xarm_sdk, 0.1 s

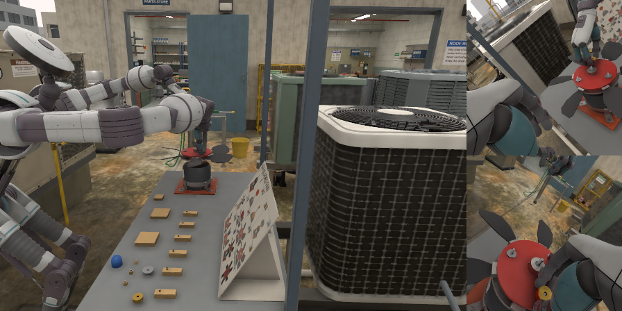R 749 87 212, 0 -1 -100, 13 99 -1, 18, tips 21 39 153, 34 76 154, 9 78 154. L 637 413 330, 1 0 -100, -89 46 0, 27, tips 21 -35 153, 34 -81 155, 9 -82 155. Base. Camera 752 -1294 637, 10 94 -31, 99 -10 2
right.set_servo_cartesian([749.2, 86.5, 211.9, -179.4, 0.0, 172.4])
right.set_gripper_position(126)
right.move_thumb(21.1, 38.7, 152.6)
right.move_index(33.8, 75.7, 154.5)
right.move_middle(9.2, 77.8, 154.3)
left.set_servo_cartesian([637.3, 413.1, 330.1, -179.7, 0.2, -117.1])
left.set_gripper_position(190)
left.move_thumb(21.3, -34.7, 152.9)
left.move_index(33.8, -81.2, 154.6)
left.move_middle(9.1, -82.0, 154.8)
base.move(0.0, 0.0, 0.0)

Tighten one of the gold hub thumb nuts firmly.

right.set_servo_cartesian([748.8, 87.8, 212.9, -180.3, 0.3, 154.5])
right.set_gripper_position(22)
right.move_thumb(23.5, 49.0, 150.2)
right.move_index(33.0, 71.6, 153.1)
right.move_middle(8.6, 72.6, 152.5)
left.set_servo_cartesian([637.4, 413.2, 329.7, -179.8, 0.3, -117.1])
left.set_gripper_position(189)
left.move_thumb(21.5, -35.0, 153.1)
left.move_index(33.3, -81.4, 154.6)
base.move(-0.1, -0.2, 0.0)
